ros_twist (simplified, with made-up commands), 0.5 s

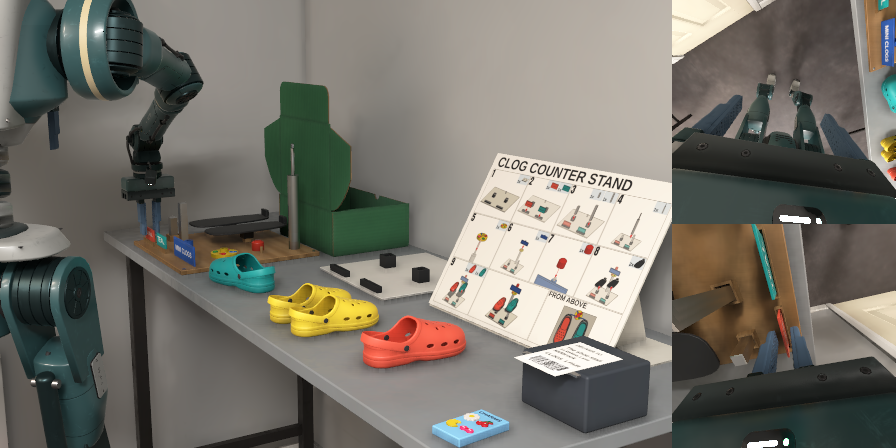R 572 -85 845, 0 1 -100, -61 79 1, 19. L 271 51 1077, 0 0 -100, 0 -100 0, 110. Base. Camera -1426 -807 1294, 97 14 -21, 14 -99 -1

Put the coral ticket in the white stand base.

right_twist: {linear: {x: 0.000, y: 0.000, z: -0.001}, angular: {x: 0.00, y: 0.00, z: 0.00}}
right_gripper: {position: 0.000}
left_twist: {linear: {x: 0.000, y: 0.000, z: 0.000}, angular: {x: 0.00, y: 0.00, z: 0.00}}
left_gripper: {position: 0.110}
cmd_vel: {linear: {x: 0.000, y: 0.000}, angular: {z: 0.000}}
